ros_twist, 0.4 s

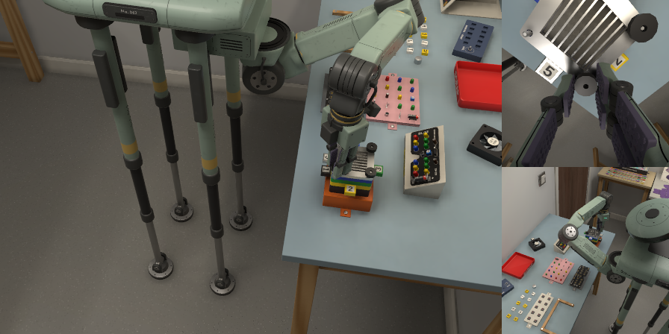R 453 -305 135, 0 0 -100, 71 -71 0, 23. Base. Camera 443 -1081 1025, -15 63 -77, 98 22 0

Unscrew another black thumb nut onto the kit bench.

twist: {linear: {x: 0.002, y: 0.000, z: -0.001}, angular: {x: -0.01, y: 0.00, z: -2.21}}
gripper: {position: 0.037}
cmd_vel: {linear: {x: 0.000, y: 0.000}, angular: {z: 0.000}}
